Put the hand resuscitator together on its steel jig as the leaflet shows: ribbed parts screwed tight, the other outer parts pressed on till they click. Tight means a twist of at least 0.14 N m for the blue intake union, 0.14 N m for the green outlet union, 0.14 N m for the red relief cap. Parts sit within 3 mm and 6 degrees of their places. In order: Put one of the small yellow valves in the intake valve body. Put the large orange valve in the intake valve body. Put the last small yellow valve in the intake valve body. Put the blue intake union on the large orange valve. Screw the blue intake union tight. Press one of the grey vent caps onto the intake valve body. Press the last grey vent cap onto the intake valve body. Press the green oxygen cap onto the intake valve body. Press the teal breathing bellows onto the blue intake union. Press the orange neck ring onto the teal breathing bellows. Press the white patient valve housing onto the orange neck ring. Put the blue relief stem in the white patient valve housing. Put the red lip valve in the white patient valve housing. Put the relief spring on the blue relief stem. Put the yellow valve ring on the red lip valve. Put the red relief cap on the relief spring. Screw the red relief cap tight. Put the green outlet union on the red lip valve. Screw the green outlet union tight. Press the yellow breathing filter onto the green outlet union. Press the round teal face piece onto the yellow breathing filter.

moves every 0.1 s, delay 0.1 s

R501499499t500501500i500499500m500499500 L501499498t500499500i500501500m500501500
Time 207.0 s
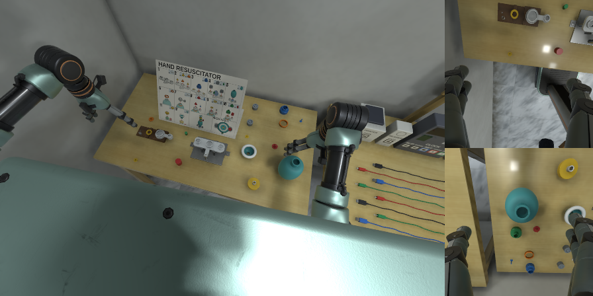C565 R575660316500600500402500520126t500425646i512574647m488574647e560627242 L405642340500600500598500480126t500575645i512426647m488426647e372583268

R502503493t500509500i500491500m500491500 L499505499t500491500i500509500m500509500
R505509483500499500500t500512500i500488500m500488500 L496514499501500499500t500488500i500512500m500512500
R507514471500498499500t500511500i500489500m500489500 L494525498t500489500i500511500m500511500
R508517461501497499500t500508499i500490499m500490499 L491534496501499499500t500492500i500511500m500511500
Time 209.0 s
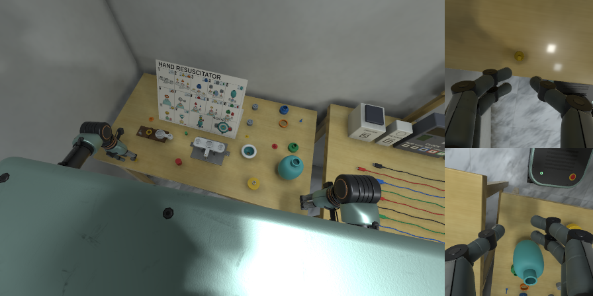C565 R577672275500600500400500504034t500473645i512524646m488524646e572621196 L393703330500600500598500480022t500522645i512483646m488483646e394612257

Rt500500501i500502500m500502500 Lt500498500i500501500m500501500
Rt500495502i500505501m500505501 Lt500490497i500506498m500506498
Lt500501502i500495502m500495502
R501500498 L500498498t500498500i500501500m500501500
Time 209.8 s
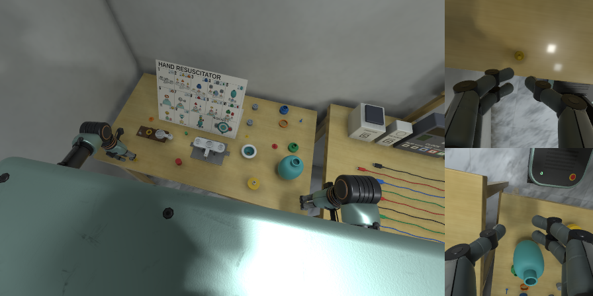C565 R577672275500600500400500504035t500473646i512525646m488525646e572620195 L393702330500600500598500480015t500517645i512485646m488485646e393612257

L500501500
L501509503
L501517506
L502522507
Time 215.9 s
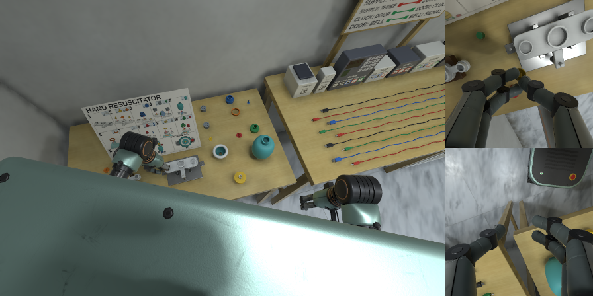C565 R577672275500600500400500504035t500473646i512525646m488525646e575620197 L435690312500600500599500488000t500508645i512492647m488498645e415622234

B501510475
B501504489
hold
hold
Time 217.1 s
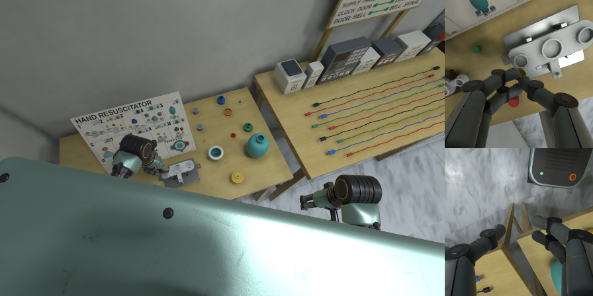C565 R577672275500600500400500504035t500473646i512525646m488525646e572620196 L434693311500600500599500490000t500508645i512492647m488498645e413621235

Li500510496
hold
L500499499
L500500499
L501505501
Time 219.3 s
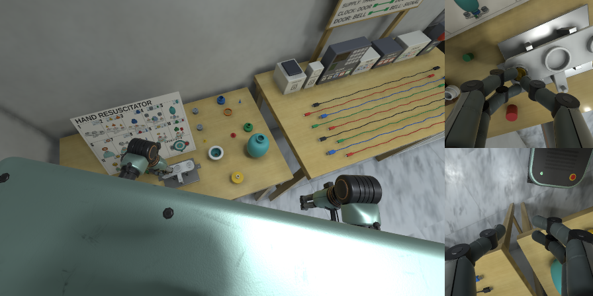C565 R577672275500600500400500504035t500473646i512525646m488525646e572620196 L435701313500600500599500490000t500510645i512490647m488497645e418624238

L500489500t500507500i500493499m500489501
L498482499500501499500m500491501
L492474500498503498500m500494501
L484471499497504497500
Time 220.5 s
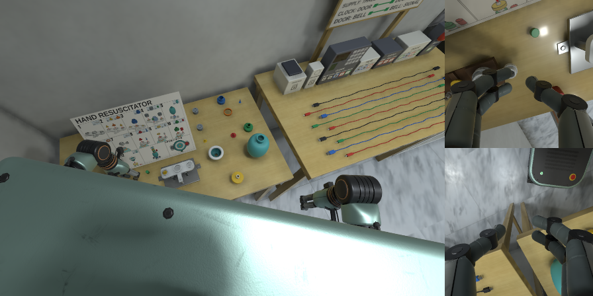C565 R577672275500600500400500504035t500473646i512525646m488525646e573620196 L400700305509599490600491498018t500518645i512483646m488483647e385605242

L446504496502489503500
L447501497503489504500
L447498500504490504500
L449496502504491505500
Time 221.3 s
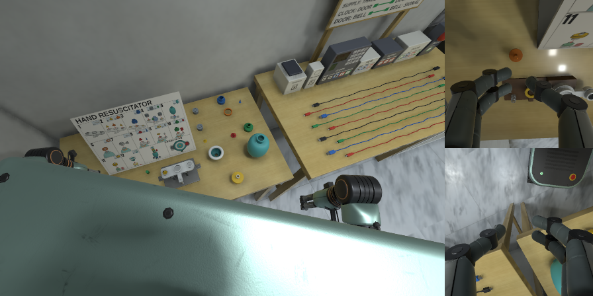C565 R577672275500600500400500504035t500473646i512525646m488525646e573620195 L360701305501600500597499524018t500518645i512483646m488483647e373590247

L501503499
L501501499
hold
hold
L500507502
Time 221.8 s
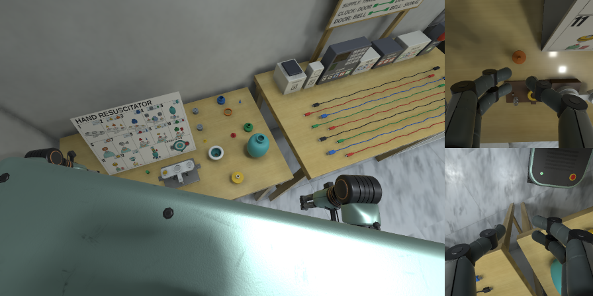C565 R577672275500600500400500504035t500473646i512525646m488525646e573620196 L359702305501600500597499524018t500518645i512483646m488483647e374591247

L499516505500500501500i500501500
L500520506
L500520504
L501517502
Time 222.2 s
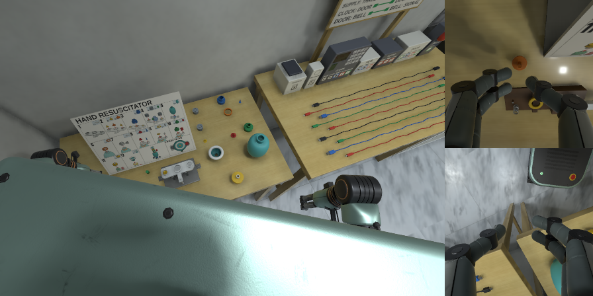C565 R577672275500600500400500504035t500473646i512525646m488525646e573620196 L359708307500600500597500524018t500518645i512483646m488483647e379598250

L501515500
L501511499
L500507499
hold
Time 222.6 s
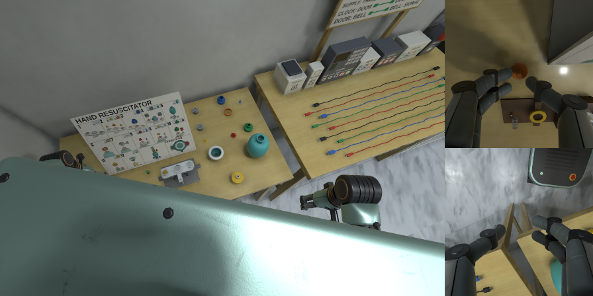C565 R577672275500600500400500504035t500473646i512525646m488525646e573620195 L359715307500600500597500524018t500518645i512483646m488483647e385604253

hold
hold
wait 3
L501498500
hold
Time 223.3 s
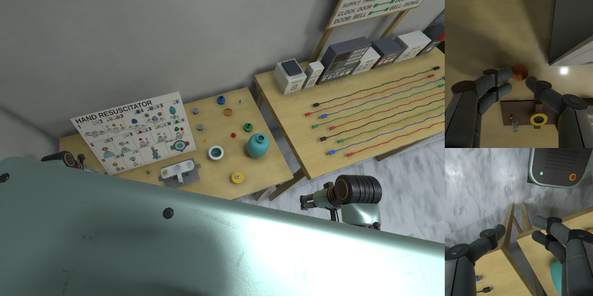C565 R577672275500600500400500504035t500473646i512525646m488525646e573620196 L359716307500600500597500524018t500518645i512483646m488483647e385605254

hold
L500499499
Lt500496500i500503500m500504500
Li500504500m500505500
Lt500496500i500504500m500505500
Lt500496500i500504500m500505500
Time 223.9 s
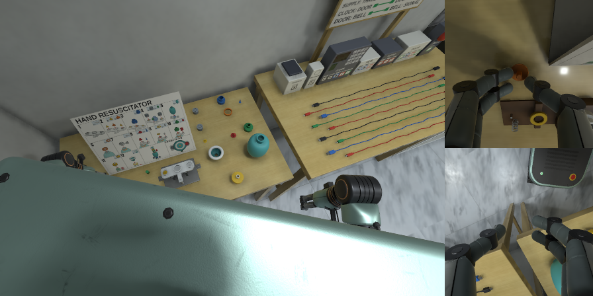C565 R577672275500600500400500504035t500473646i512525646m488525646e573620196 L359716307500600500597500524013t500515645i512485646m488486647e385605253

Lt500496500i500504500m500505500
Lt500496500i500504500m500505500
Lt500496500i500505500m500505500
Lt500496500i500505500m500505500
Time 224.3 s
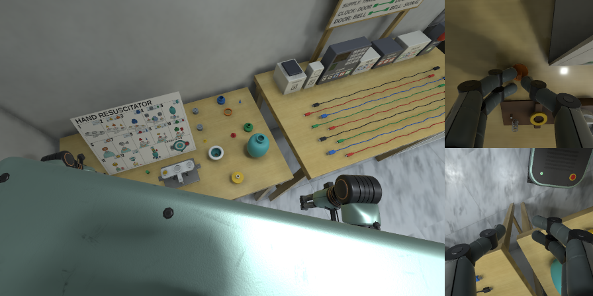C565 R577672275500600500400500504035t500473646i512525646m488525646e573620196 L359716307500600500597500524003t500511645i512490646m488491647e385605253

Lt500499499i500501499m500501499
Lt500496498i500504498m500502498
Lt500493496i500506497m500504497
hold
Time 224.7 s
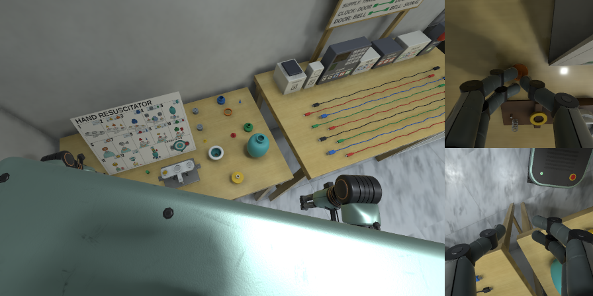C565 R577672275500600500400500504035t500473646i512525646m488525646e573620196 L359716307500600500597500524000t500509645i512491647m488495646e385605253

L500498500t500493497i500507497m500504499
L498491500t500494498
L497483501501500501500
L505475502500500500500i500508497
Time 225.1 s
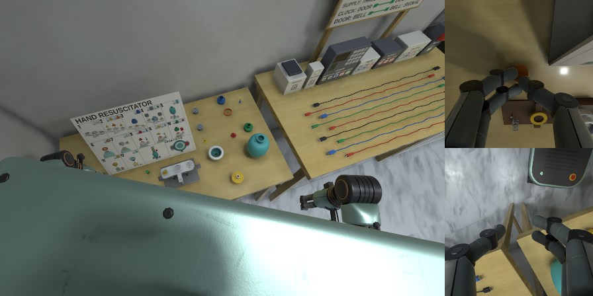C565 R577672275500600500400500504035t500473646i512525646m488525646e573620195 L358714308500600500597500524000t500508644i512491647m488498645e384604253

L517471503499501498500
L533475503497503496500
L546480503496505495500
L550487504496506495500
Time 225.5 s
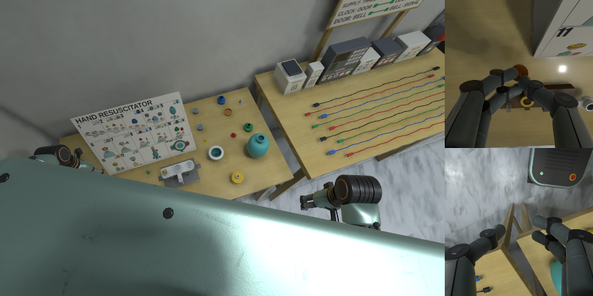C565 R578672275500600500400500504035t500473646i512525646m488525646e573620196 L365704309502600499597498522000t500508645i512491647m488498645e378596249

L550490506496506496500
L551490509497506497500
L552488510498506497500
L551487510498505498500
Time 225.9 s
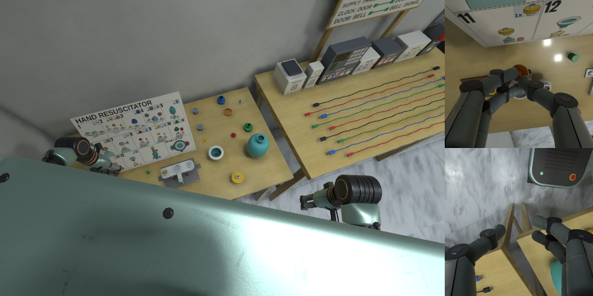C565 R577672275500600500400500504035t500473646i512525646m488525646e573620196 L386699311507600493599494514000t500508645i512491647m488498645e380600248

L551486509499505499500
L550485508500504500500
L550484507501503501500
L550485506502501502500
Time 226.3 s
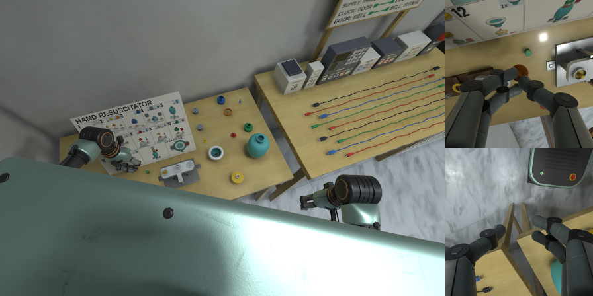C565 R577672275500600500400500504035t500473646i512525646m488525646e573620195 L408694315508599491600493507000t500508645i512491647m488498645e389608247

L551486504503498503500
L550488501503496503500
L550491497504494503500
L546495494503492503500
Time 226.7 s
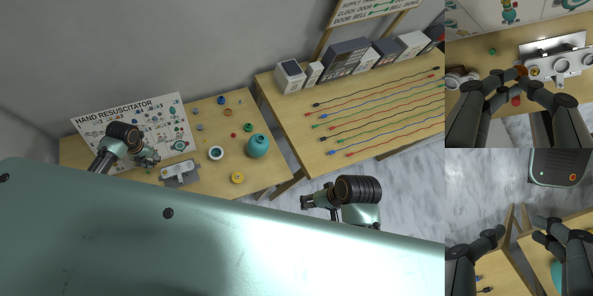C565 R577672275500600500400500504035t500473646i512525646m488525646e573620195 L429688317504600495600496508000t500508645i512491647m488498645e405619244

L543498491503490502500
L534505492502491502500
L526512492501493502500
L514512496
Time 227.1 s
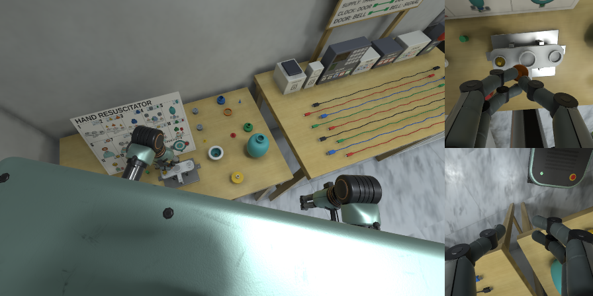C565 R577672275500600500400500504035t500473646i512525646m488525646e572620196 L446688315501600500598500521000t500508645i512491647m488498645e427626238

L505509498
Li500509496
hold
hold
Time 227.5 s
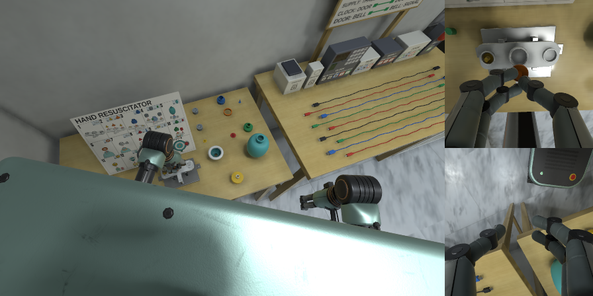C565 R577672275500600500400500504035t500473646i512525646m488525646e572620196 L450692314500600500597501524000t500508645i512491647m488498645e434627237

hold
L499506503501499502500
L498512507502499504500
L498515508502500505500
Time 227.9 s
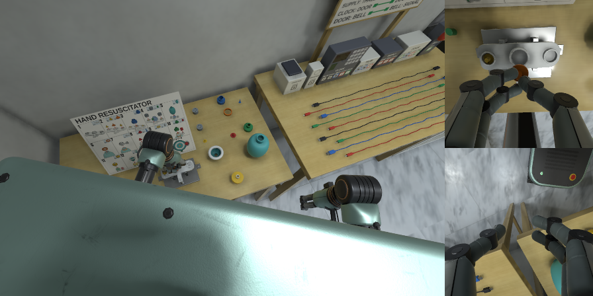C565 R577672275500600500400500504035t500473646i512525646m488525646e572620196 L450693315499600500597501524000t500508645i512491646m488498645e434627237

L498514506502500505500
L499511503
L500507501
L500506499
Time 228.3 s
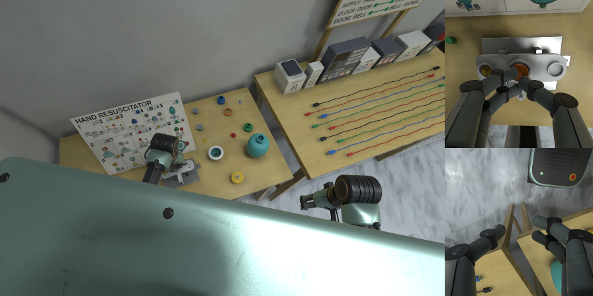C565 R577672275500600500400500504035t500473646i512525646m488525646e572620195 L449699317492600503597507525000t500508645i512491646m488498645e438627239

L499506499
L499504499
hold
hold
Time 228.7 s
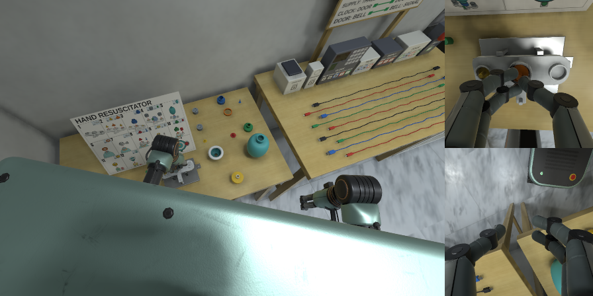C565 R577672275500600500400500504035t500473646i512525646m488525646e572620196 L449701317492600503597507525000t500508645i512491646m488498645e438627239

hold
L500498499t500497499i500505498m500501499
Lt500501500i500501500m500501500
Lt500501500i500498500m500498500
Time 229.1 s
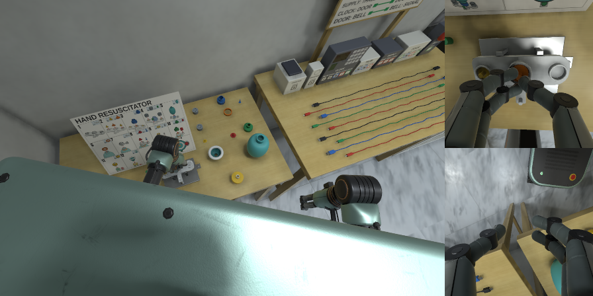C565 R577672275500600500400500504035t500473646i512525646m488525646e572620196 L449701317492600503597507525000t500508645i512491647m488498645e438627239

Lt500503500i500497500m500497500
L500498500t500503500i500496500m500495500
L500496500t500508500i500492500m500489501
L500489501500502500500i500495500m500488501
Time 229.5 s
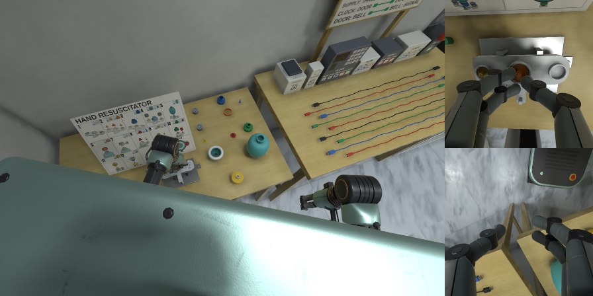C565 R577672275500600500400500504035t500473646i512525646m488525646e572620196 L449700317492600503597507525004t500512645i512487647m488495645e438627239

L501483503500504500500m500490501
L504483509499510500500t500503500i500499500m500494501
L507487515499515500500
L509491518498518499500
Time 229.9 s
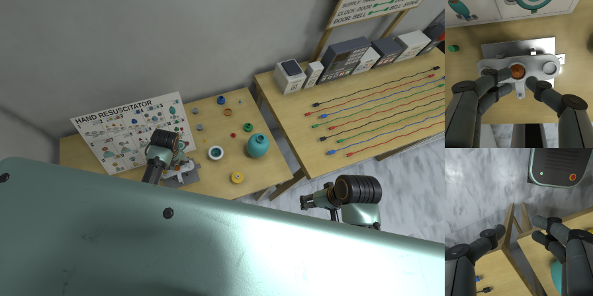C565 R577672275500600500400500504035t500473646i512525646m488525646e572620196 L450694320493600503599507514018t500518645i512483647m488484646e439628241

L509494519498519499500
L509496519499519499500
L509497518499519500500
L509496518499520500500
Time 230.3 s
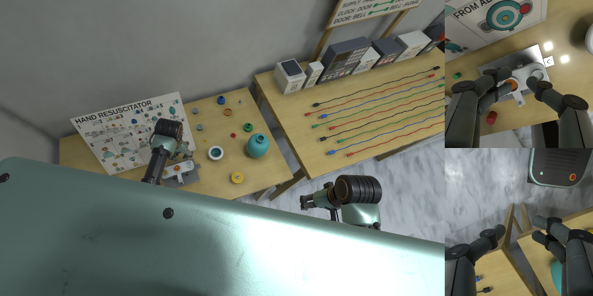C565 R577672275500600500400500504035t500473646i512525646m488525646e572620195 L454692328495600502599506487019t500519645i512483647m488483646e441628248

L509496517499519499500
L509496517499518499500
L509496517499518499500
L510496518499519499500
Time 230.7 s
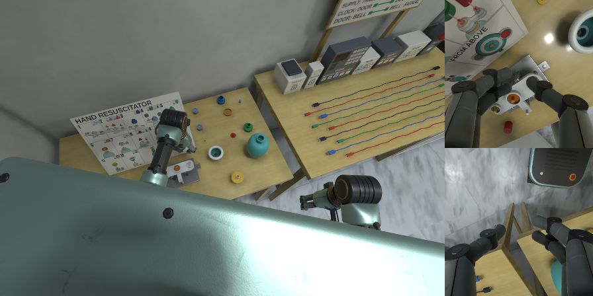C565 R577672275500600500400500504035t500473646i512525646m488525646e572620195 L458691336496600502591505460019t500519645i512483647m488483646e445628256

L510495517499519499500
L510494517499519499500
L510493517500519499500
L510493516500519499500
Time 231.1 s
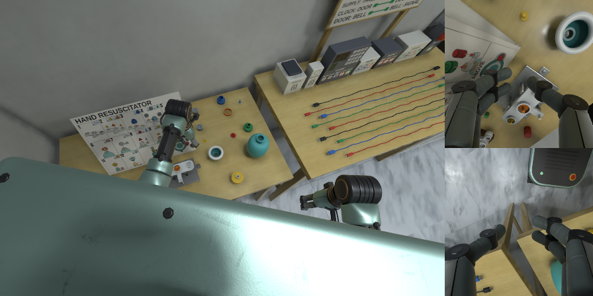C565 R577672274500600500400500504035t500473646i512525646m488525646e572620195 L463689344497600501576502435019t500519645i512483647m488483646e448627264

L509493515499519500500
L509492516499519500500
L510491517500519499500
L511491515500518499500
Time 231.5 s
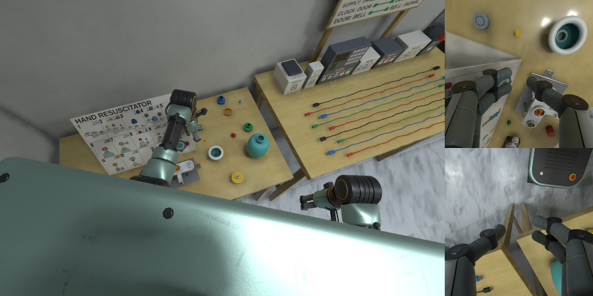C565 R577672274500600500400500504035t500473646i512525646m488525646e572620195 L467686351498600500555501417019t500519645i512483647m488483646e451625272

L511490515500519499500
L510490515500519499500
L509491514500518499500
L505494508500511499500
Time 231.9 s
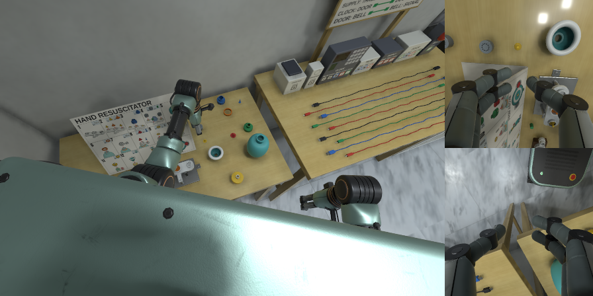C565 R577672274500600500400500504035t500473646i512525646m488525646e572620195 L472683358500600500530501405019t500519645i512483647m488483646e454622279

L502496503500504500500
L499499499
hold
hold
hold
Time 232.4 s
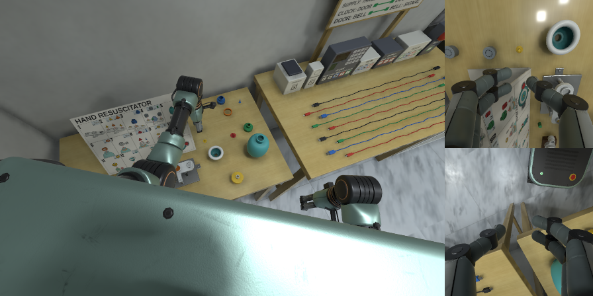C565 R577672274500600500400500504035t500473646i512525646m488525646e572620195 L473682359500600500524500403019t500519645i512483647m488483646e455621282

hold
L499500499
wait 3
R500502499 L500501499
R500508499e500509501 L500508499e500509501
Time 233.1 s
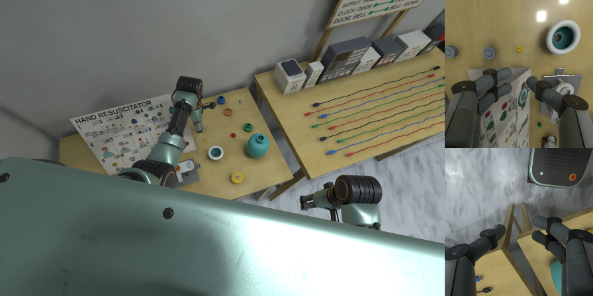C565 R577672274500600500400500504035t500473646i512525646m488525646e572620195 L472682359500600500524500403019t500519645i512483647m488483646e455621281

R499515499e500518501 L500515499e500517501
R499518499e500522501 L499518499e500521501
R499515500e500517501 L499515500e500517501
R500509499e500510501 L499509499e500510501
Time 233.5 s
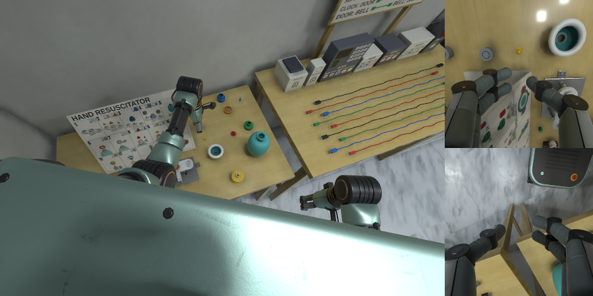C565 R577672274500600500400500504035t500473646i512525646m488525646e572620195 L472682359500600500524500403019t500519645i512483647m488483646e455621281

hold
L500499499
hold
hold
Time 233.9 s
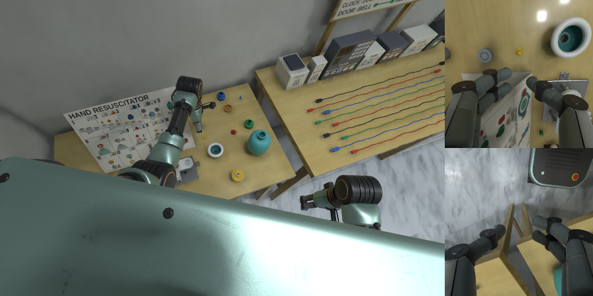C565 R577672274500600500400500504035t500473646i512525646m488525646e572620195 L472682359500600500524500403019t500519645i512483647m488483646e455621281

L501510500500501500500t500499500i500501499m500501500
L503520500500503500500t500498499i500503499
L503525500500504499500t500495499i500505499m500504499
L503525501500504499500t500499500i500501500m500501500
